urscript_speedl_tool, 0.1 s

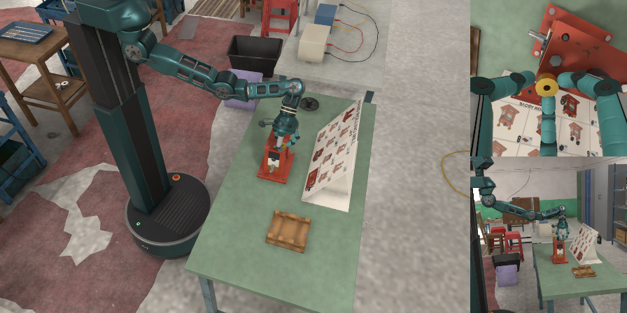R 169 1028 968, 0 100 0, 45 0 89, 28, tips 0 -27 151, 19 11 151, -15 9 150. Base. Camera 1233, -2 75 66, 100 2 0

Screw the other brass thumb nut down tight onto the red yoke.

speedl(in_tool([0.000, 0.000, 0.000, 0.00, 0.00, 0.00]), a=5)
rq_move(234)
set_thumb([0.000, 0.017, 0.000])
set_index([0.000, 0.000, 0.000])
set_middle([0.018, -0.011, -0.010])
set_base([0.000, 0.000, 0.00])
